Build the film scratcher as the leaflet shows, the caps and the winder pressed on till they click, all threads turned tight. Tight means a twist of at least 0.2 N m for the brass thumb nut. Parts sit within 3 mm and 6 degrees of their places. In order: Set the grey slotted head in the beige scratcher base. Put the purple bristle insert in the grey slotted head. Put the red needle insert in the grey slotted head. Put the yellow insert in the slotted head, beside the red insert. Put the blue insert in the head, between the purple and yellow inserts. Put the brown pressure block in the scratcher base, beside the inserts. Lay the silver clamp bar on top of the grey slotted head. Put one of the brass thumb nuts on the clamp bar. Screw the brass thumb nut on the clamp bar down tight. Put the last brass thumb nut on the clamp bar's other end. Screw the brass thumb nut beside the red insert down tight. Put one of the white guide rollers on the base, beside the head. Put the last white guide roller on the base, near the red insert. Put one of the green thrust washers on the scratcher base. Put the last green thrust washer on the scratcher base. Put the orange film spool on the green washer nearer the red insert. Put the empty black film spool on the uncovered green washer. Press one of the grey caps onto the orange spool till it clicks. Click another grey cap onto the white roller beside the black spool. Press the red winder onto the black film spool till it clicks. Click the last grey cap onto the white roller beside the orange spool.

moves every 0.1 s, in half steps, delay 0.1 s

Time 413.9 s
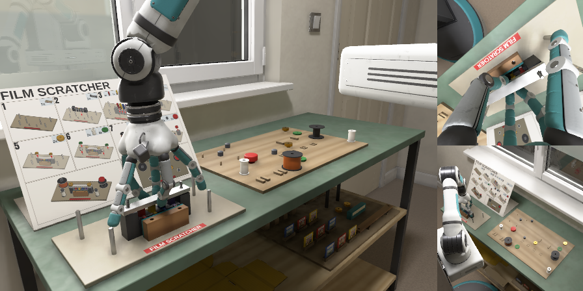C517 R466570393504600500433502574021t500482647i600467640m511515646r489514647l411471645e532431392

R503498500
R501500501501502501500
hold
R501498499500502500500
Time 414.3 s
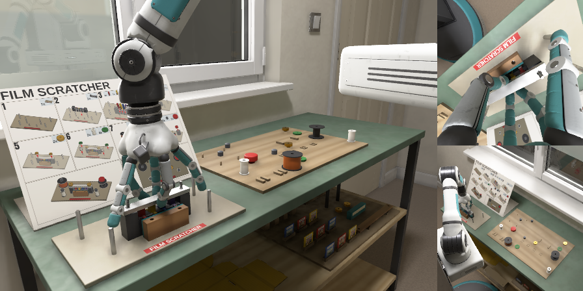C517 R466570393504600501433502575021t500482647i600467640m511515646r489514647l411471645e532431392

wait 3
Rt500507497m500496499r501494498
R503496500t500499500m500499500r500499500
Rm500501500r499500500
R501496501m501501500r499500500
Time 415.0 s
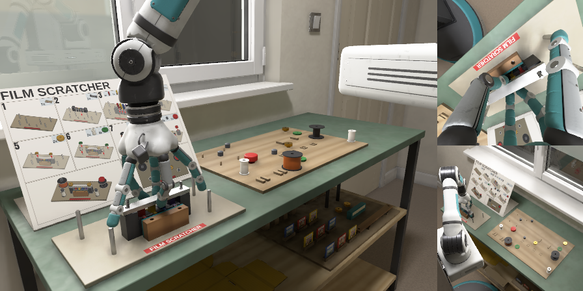C517 R466570393504600501434502575022t500481647i600467640m511516647r489515647l411471645e532431392

R501490501t500500499r499501499
R503480500t500499499i501500499m502501499r499501499l498499499
R503466500t500495499m503504499r496504499l497499499
R501458499t500493500i507498494m504505500r496505500l487496493
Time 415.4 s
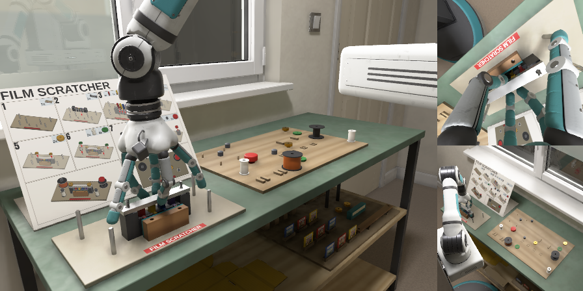C517 R466568393504600501434502575025t500480647i600468640m512517646r488516647l411471645e533430392

R503464500t500495500i510497492m503504501l484495491
R503476500t500498500i510497492m501502501l485495490
R503488500i507498494l488496491
Rl492497493
